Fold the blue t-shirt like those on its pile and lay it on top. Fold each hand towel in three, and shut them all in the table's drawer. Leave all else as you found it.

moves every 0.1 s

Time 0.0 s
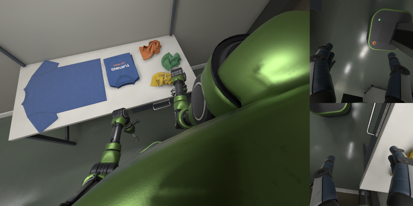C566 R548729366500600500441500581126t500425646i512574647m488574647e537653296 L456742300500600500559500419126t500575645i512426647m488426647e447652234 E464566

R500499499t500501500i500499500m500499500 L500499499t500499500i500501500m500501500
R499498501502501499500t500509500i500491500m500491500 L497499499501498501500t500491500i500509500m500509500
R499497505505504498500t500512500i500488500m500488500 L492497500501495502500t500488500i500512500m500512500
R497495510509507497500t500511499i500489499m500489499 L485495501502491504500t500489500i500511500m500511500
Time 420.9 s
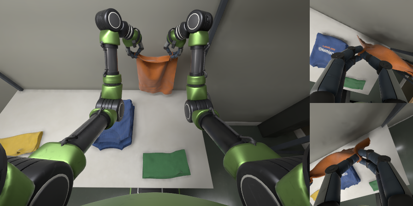C558 R525611400500596529592511463000t500487644i512501645m488500645e547622317 L474611400500596529594490532000t500504645i512495647m488497647e451621318 E500557

hold
hold
hold
hold
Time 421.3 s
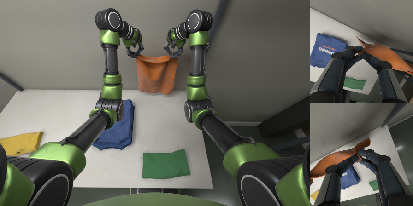C558 R525611400500596529592511463000t500487644i512501645m488500645e547622317 L474611400500596529594490532000t500504645i512495647m488497647e451621318 E500557

hold
hold
hold
hold
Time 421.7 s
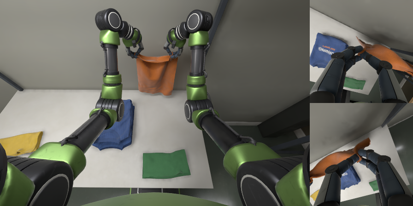C558 R525611400500596529592511463000t500487644i512501645m488500645e547622317 L474611400500596529594490532000t500504645i512495647m488497647e451621318 E500557

hold
hold
hold
hold
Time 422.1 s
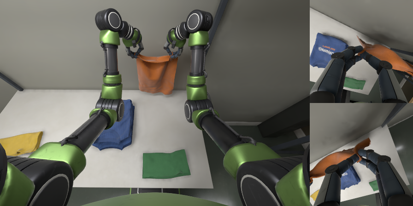C558 R525611400500596529592511463000t500487644i512501645m488500645e547622317 L474611400500596529594490532000t500504645i512495647m488497647e451621318 E500557

hold
hold
hold
hold
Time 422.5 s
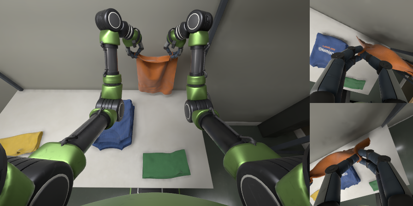C558 R525611400500596529592511463000t500487644i512501645m488500645e547622317 L474611400500596529594490532000t500504645i512495647m488497647e451621318 E500557

hold
hold
hold
hold
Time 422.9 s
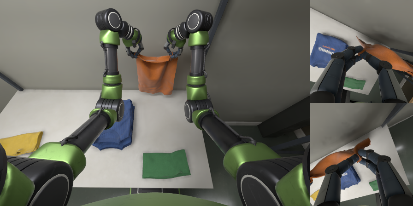C558 R525611400500596529592511463000t500487644i512501645m488500645e547622317 L474611400500596529594490532000t500504645i512495647m488497647e451621318 E500557

hold
hold
hold
hold
hold
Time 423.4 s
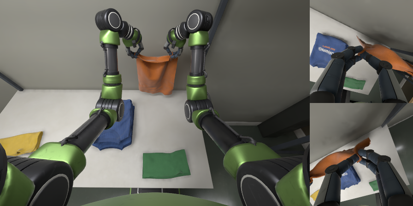C558 R525611400500596529592511463000t500487644i512501645m488500645e547622317 L474611400500596529594490532000t500504645i512495647m488497647e451621318 E500557

hold
hold
hold
hold
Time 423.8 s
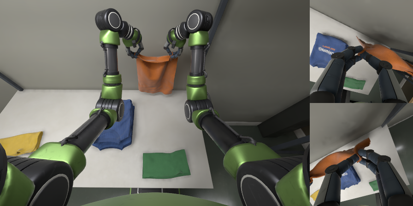C558 R525611400500596529592511463000t500487644i512501645m488500645e547622317 L474611400500596529594490532000t500504645i512495647m488497647e451621318 E500557

R503505500 L502505500
R507512502 L505512502
R513522503 L508523503
R517530503 L511530503
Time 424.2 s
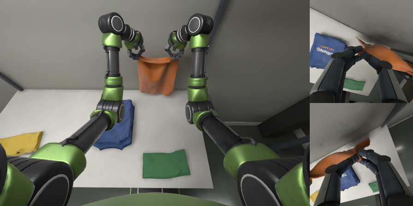C558 R527616401500596529592511463000t500487644i512501645m488500645e548623316 L475615401500596529594490532000t500504645i512495647m488497647e452623317 E500557

R519534500499500500500 L514535500
R518535495 L515535495499500500500
R515530484498500500500 L513531484498500500500
R511525473498500500500 L510525473497500500500
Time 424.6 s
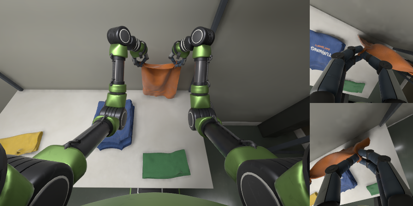C558 R533627398500596528592511463000t500487644i512501645m488500645e551630310 L480627399500596528594491532000t500505645i512495647m488497647e453628312 E500557

R507519465498500500500 L505519465
R503516460 L502516460
R500514459 L500514458
R499513458 L500513458
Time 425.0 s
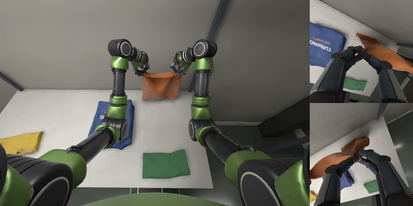C558 R534633386500596527592510463000t500487644i512501645m488500645e552638302 L481633387500596527594491532000t500505645i512495647m488497647e453637303 E500557

R499513459 L500513459
R500513458 L500513459
R500514459 L499514459
R500515459 L499515459
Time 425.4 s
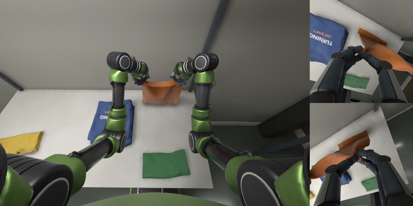C558 R534637374500596527592510463000t500487644i512501645m488500645e552645290 L481637375500596527594491532000t500504645i512495647m488497647e453644292 E500557

R499516460 L499517459
R499517460 L500517460
R499518461 L500518461
R500519461 L500519462
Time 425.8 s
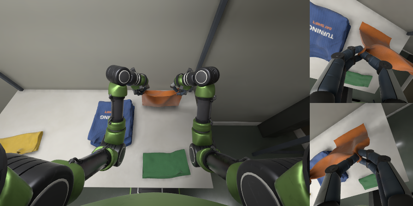C558 R534644359500596527592510463000t500487644i512501645m488500645e553651278 L481644360500596527594491532000t500504645i512495647m488497647e451650280 E500557

R500520462 L500520462499500500500
R500521462499500499500 L500521462
R499522462498499499500 L499522462498501500500
R499523463 L499523463498501500500
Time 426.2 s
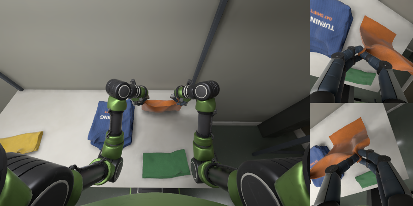C558 R534651347501597525592509463000t500487644i512501645m488500645e553655263 L480651348500597525594492532000t500505645i512495647m488497647e449655266 E500557

R499523464497498500500 L499523464498501500500
R500524465 L500524464498501500500
R500525465497498500500 L500525465498501500500
R500527466 L500527466498502501500
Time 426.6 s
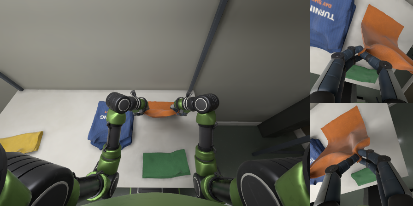C558 R533660335500597523593508464000t500487644i512501645m488500645e554657248 L480660336500597523595492531000t500505645i512495647m488497647e445657252 E500557

R500527467497498499500 L499528468497502501500
R500529468497498499500 L499529468497502500500
R500530470496496499500 L500530470496503500500
R500531471496495500500 L500531471495504500500
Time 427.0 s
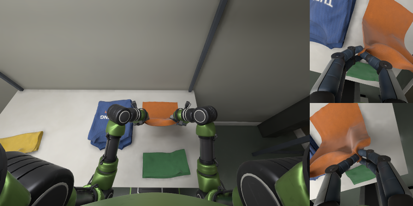C558 R533670325500598519594506467000t500487644i512501645m488500645e555657234 L480670326500598520596494528000t500505645i512495647m488497647e442657239 E500557

R500532472495494499500 L500532472495504501500
R500533473494494499500 L499533473494504501500
R499534474494494499500 L500534474494505501500
R499533476494494499500 L500533476494505500500
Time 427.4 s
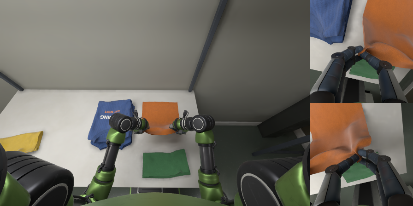C558 R533681316500599513596503474000t500487644i512501645m488500645e556655224 L480681317500599513597497523000t500505645i512495647m488497647e439656229 E500557

R500529480496495500500 L500529480495504500500
R500523485497496500500 L500523485497503500500
R500514491498497500500 L500514491
L500507496499501500500
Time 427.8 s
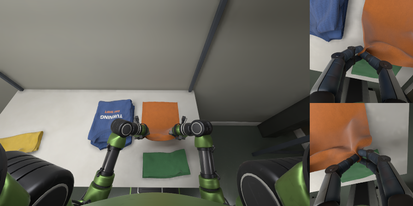C558 R533689312500600509598502478000t500487644i512501645m488500645e556654219 L480689312500600509598498520000t500505645i512495647m488497647e437654225 E500557

hold
hold
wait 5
L499500499
hold
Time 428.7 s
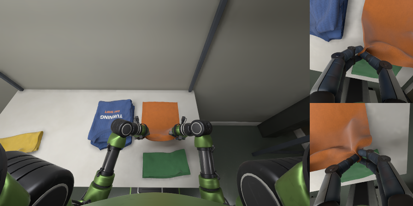C558 R533689311500600509598502478000t500487644i512501645m488500645e556654219 L480689312500600509598498520000t500505645i512495647m488497647e437654224 E500557

hold
hold
R500502504498500500500 L500501505498500500500
R500504510495501500500 L500504510495500500500
